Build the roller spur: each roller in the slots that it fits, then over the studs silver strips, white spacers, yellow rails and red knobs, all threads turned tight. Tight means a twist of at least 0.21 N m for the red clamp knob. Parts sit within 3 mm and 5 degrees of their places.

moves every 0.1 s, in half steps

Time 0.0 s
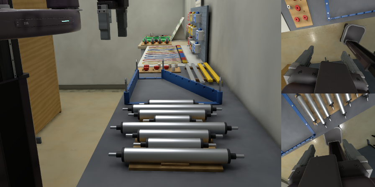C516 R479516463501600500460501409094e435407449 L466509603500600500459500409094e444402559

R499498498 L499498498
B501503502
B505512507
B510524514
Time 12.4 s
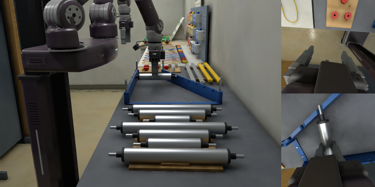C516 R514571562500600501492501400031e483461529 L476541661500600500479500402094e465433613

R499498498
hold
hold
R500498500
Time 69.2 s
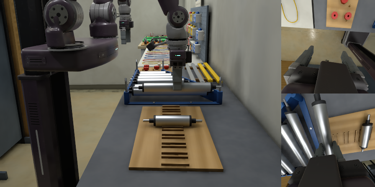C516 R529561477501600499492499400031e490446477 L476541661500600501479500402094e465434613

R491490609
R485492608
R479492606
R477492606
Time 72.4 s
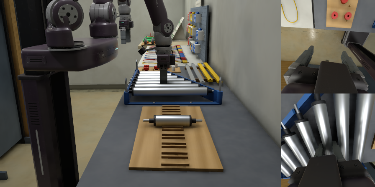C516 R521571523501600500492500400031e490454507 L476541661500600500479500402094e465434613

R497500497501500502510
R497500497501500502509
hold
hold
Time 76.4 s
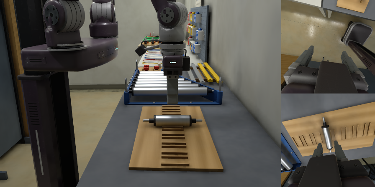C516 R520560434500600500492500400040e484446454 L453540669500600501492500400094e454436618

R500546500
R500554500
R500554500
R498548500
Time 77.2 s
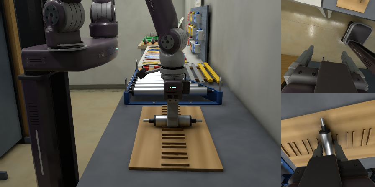C516 R520576434500600500492500400040e491458450 L453540669500600501492501400094e454436618

hold
R498500500
hold
hold
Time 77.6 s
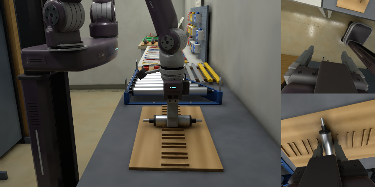C516 R520576434501600499492500400040e491458450 L453540669500600501492501400094e454436618

R499498498500500500460
hold
R500500500
R500500500
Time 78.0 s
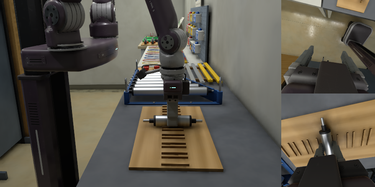C516 R520576434501600499492499400031e491458450 L453540669500600501492501400094e454436618

R500496500
R498482500
R499466506
R497456528
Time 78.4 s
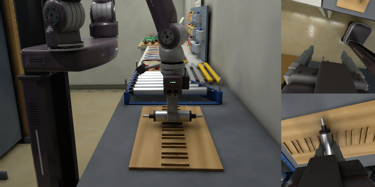C516 R520572435501600499492499400031e489455452 L453540669500600501492501400094e454436618

R494454554
R492462580
R491472599
R491478607
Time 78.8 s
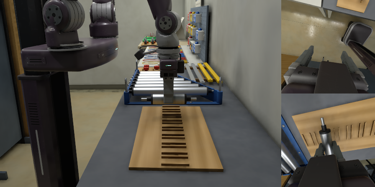C516 R519564454501600499492499400031e486447463 L453540669500600501492501400094e454436618

R491480609
R491482609
R491484607
R491484607
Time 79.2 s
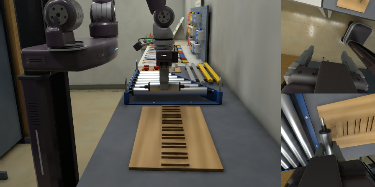C516 R517560477501600499492499400031e484442477 L453540669500600501492501400094e454436618

R491484609
R491482609
R491482607
R491482607
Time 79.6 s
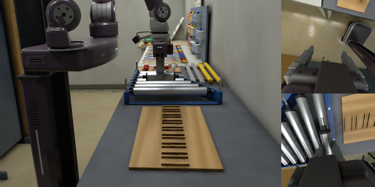C516 R516557498501600499492499400031e481440490 L453540669500600501492501400094e454436617

R491484609
R491484609
R491484609
R493484610
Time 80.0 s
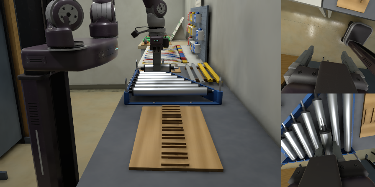C516 R514553524501600499492499400031e478440502 L453540669500600501492501400094e454436617

R493488608
R493496610
R491502609
R491508609
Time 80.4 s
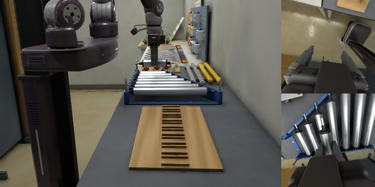C516 R513553545500600499492499400031e477444515 L453540669500600501492501400094e454436617

R491516607
R493522608502500499500
R493524608
R493524601
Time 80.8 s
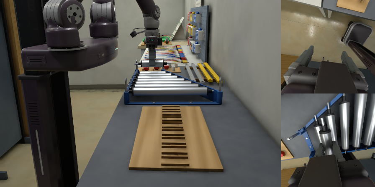C516 R511558571501600499492499400031e477454528 L453540669500600501492501400094e454436617

R493524593
R493520577
R496518557
R497514534
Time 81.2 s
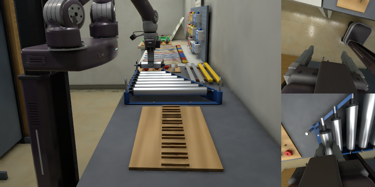C516 R510562586501600500492500400031e477465538 L453540669500600501492501400094e454436617

R497510518
R500506506
hold
R500500498
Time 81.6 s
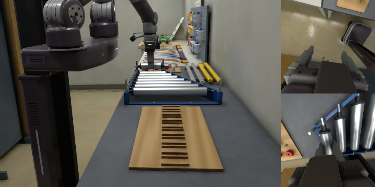C516 R510563587501600501492501400031e477467539 L453540669500600501492500400094e454436617

hold
hold
hold
R499510498
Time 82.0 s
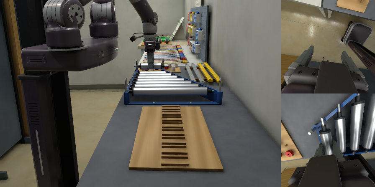C516 R510564587501600501492501400031e477467539 L453540669500600500492500400094e454436617

R499522498
R499528498
R499526498
R499520498
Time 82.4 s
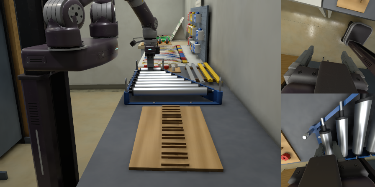C516 R509569587501600500492500400031e478471541 L453540669500600500492500400094e454436617

R499512498
R500506498
hold
hold
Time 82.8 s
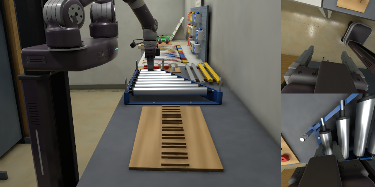C516 R509571587500600501492501400031e478472541 L453540669500600501492501400094e454436617

R499498498500500498500
hold
hold
R500500498500500500510
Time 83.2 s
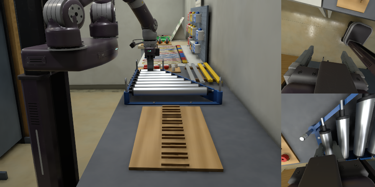C516 R509571587501600501492501400031e478472541 L453540669500600500492500400094e454436617

R500500498500500500509
hold
hold
hold
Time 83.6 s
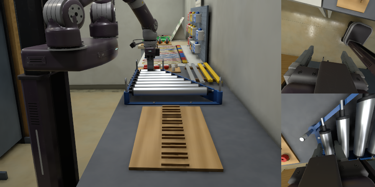C516 R509571587501600501492501400040e478472541 L453540669500600500492500400094e454436617

hold
R500496498
R499482498
R498464491 L503500497500500500460
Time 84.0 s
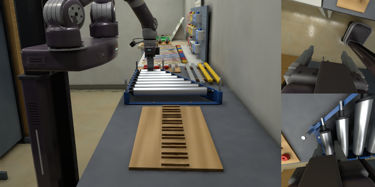C516 R509569587501600501492501400040e478471541 L453540669500600500492500400094e454436617

R497448470500504500500 L514500487500496500460
R497442446500508500500 L527502476500488500460
R494450420500512500500 L545506462500482500500
R493460399500514502500 L560508449500478500500
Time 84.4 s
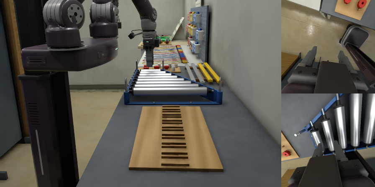C516 R508559577502600501487502401040e476458533 L458541664500600501500501400074e457435615

R491468388498516501500 L573510440500472500460
R492474386498518501500 L581512434500468498474
R490476386498518501500 L585514433500468498500
R490476386498516501500 L586514431499468498500
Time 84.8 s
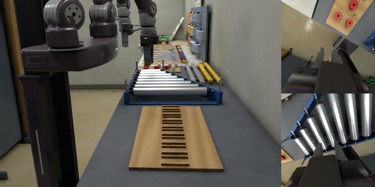C516 R506553550501600501473502404040e474445519 L477545649499600501525501403028e465432609

R490476386498516500500 L586514431499466498500
R490476386498516500500 L586514431499466498500
R490480386498516501500 L586512431499466498500
R490484386498516501500 L586514431499466498500
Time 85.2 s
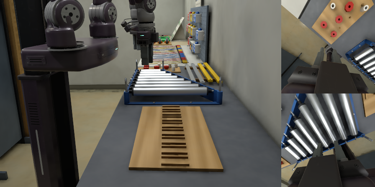C516 R505549529501600502464502407040e470436504 L493548637499600501546501411028e474432603

R490488386498518501500 L586514431499468498500
R490492384498518501500 L586514429499468498500
R490496384498516501500 L586514429499466498500
R488496384498516500500 L588514432499466498500
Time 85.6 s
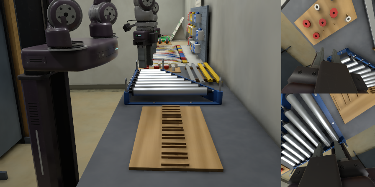C516 R503547502501600502451502413040e467432491 L514551620499600501569501427028e485434598

R488496384496516499500 L588514432499468498500
R488498384496516501500 L586512431499468496500
R490498386498516501500 L586512431499466496500
R491498388498516501500 L586514431499466498500
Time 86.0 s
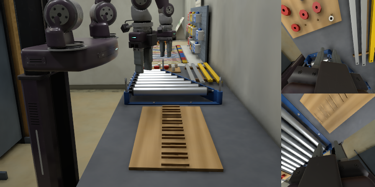C516 R501546478501600502441502419040e464430480 L533555605499600501584501447028e496438591

R492498403496514501500 L586514431499466498500
R491498421496512501500 L588514432499466498500
R493498447 L587514434499466498500
R494500466496504499500 L585514433499468498500
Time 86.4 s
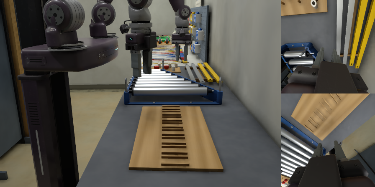C516 R499546463501600501435501424040e463430473 L551558590499600501595501469028e508445584

R496500483 L580514436499470498500
L575512441499470498500
R498498500 L562512452499476498500
L547512462499482498500
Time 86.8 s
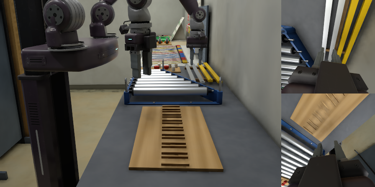C516 R499546462501600499435500424040e463430473 L566561578499600501599501488028e517453577

L529510476499490498500
L513508489
L505506497
hold
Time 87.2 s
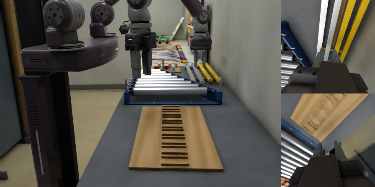C516 R499546462501600499435500424040e463430473 L569563576500600500600500491028e520456575

L500500500
hold
hold
hold
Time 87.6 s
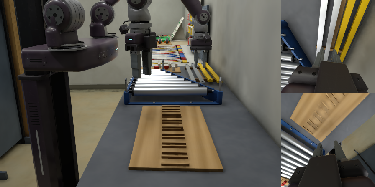C516 R499546462501600499435500424040e463430473 L569563576500600500600500491028e520457575

hold
hold
L498498501
R498498501
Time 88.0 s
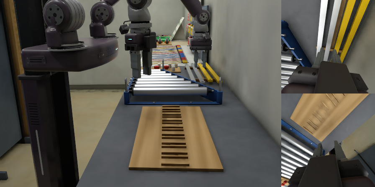C516 R499546462501600499435500424040e463430473 L569563576500600500600500491028e520457575

hold
hold
hold
hold
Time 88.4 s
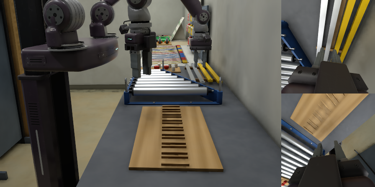C516 R499546462501600499435500424040e463430473 L569563576500600500600500491028e520457575

hold
hold
L498500514
L500502531
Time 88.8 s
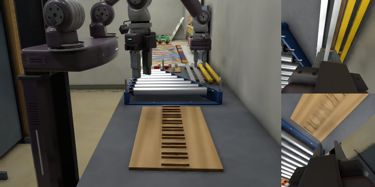C516 R499546462501600499435500424040e463430473 L569563578500600500600500491028e520457576

L502506550
L504510565500500498500
L504512582
L506514590
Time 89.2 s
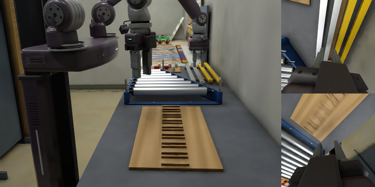C516 R499546462501600499435500424040e463430473 L570566593500600500600500491028e521459584

L507518593
L507524586
L504530565
L502532542
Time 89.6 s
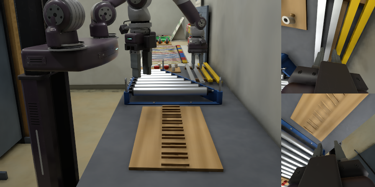C516 R499546462501600499435500424040e463430473 L572571609500600500600500491028e523467594

L501528521
L500520506
L498512500
hold
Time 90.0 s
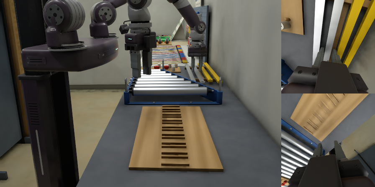C516 R499546462501600499435500424040e463430473 L572576612500600500600500491028e524471596

L498500500
L498498500
hold
hold
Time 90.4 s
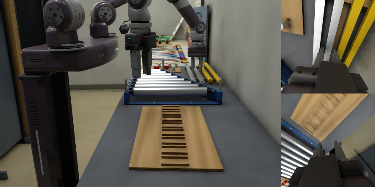C516 R499546462501600499435500424040e463430473 L572576612501600500600499491028e524471596

L498498500500500500472
hold
hold
hold
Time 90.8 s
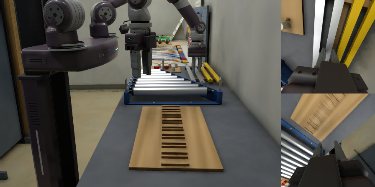C516 R499546462501600499435500424040e463430473 L572576612500600500600500491019e524471596

hold
hold
L497482495
L495466488
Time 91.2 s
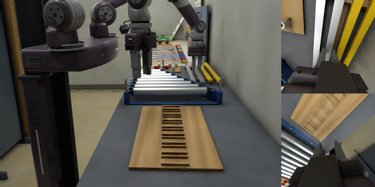C516 R499546462501600499435500424040e463430473 L572574611501600500600499491019e524470596

L485458469500496500500
L474456448500492500500
L467456428500488500500
L462458416498484500500
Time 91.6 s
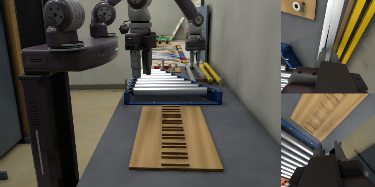C516 R499546462501600499435500424040e463430473 L568567601501600501600499497019e520460589

L459462411498482501500
L457462409498482501500
L458464407500484502500
L458464407500484502500
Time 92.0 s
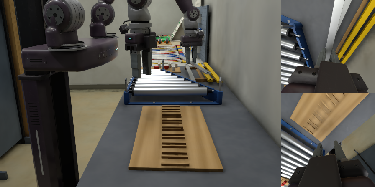C516 R499546462501600499435500424040e463430473 L559559582501600501599498510019e513449578

L456466406498484501500
L456470406498482501500
L456476406498482501500
L458482405498484501500
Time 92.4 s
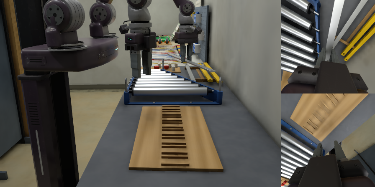C516 R499546462501600499435500424040e463430473 L549553560501600500597499525019e506442567

L459488409498484500500
L461494418498486500500
L469498434498488501500
L476500450500492502500
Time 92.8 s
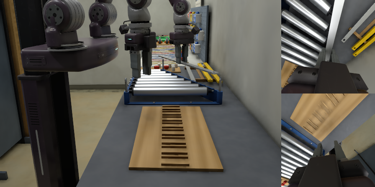C516 R499546462501600499435500424040e463430473 L542552545501600500594499534019e501440558

L486498467
L490498481498496500500
L494498490
hold
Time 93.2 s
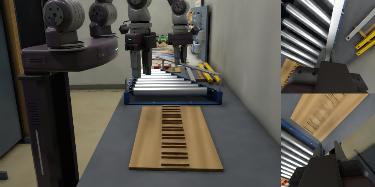C516 R499546462501600499435500424040e463430473 L540552540501600500593499537019e500440556

hold
hold
hold
hold
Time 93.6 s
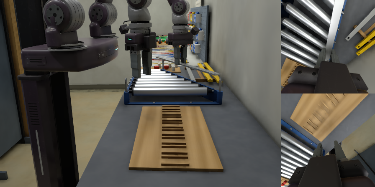C516 R499546462501600499435500424040e463430473 L540552540501600500593499537019e500440556

hold
L513498507
L526498513
L526504513
